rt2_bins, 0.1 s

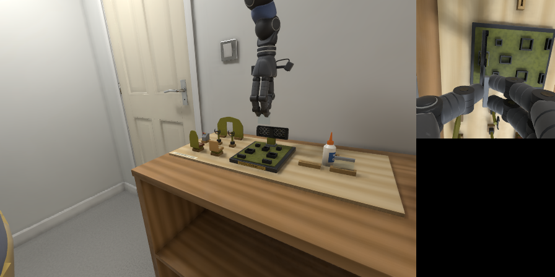R 829 -146 154, -5 1 -100, -100 5 5, 2, tips 0 -13 176, 15 12 178, -15 12 177. Base. Camera 170 -375 277, 77 56 -30, 57 -82 -7

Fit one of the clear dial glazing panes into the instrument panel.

0 128 127 127 128 128 128 254 128 128 128 128 128 128 128 128 128 128 128 128
